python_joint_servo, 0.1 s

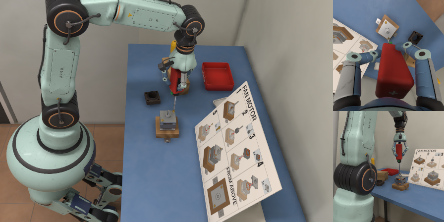R joints -23 -3 101 -3 74 -82, 351 144 238, -3 0 -100, -26 96 1, 40, tips 0 -24 144, 34 6 146, -16 19 144. Torso joints 198. Base. Camera 356 -683 998, -3 67 -74, 99 12 7
arm.servo_j([-0.402, -0.052, 1.767, -0.058, 1.290, -1.424])
arm.gripper.move(0.040)
arm.move_thumb(0.000, -0.024, 0.144)
arm.move_index(0.034, 0.006, 0.146)
arm.move_middle(-0.016, 0.019, 0.144)
torso.move(0.198)
base.move(0.000, 0.000, 0.000)

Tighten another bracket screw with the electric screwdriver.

arm.servo_j([-0.403, -0.051, 1.772, -0.058, 1.283, -1.423])
arm.gripper.move(0.024)
arm.move_thumb(0.000, -0.006, 0.135)
arm.move_index(-0.004, -0.008, 0.126)
arm.move_middle(0.010, 0.004, 0.128)
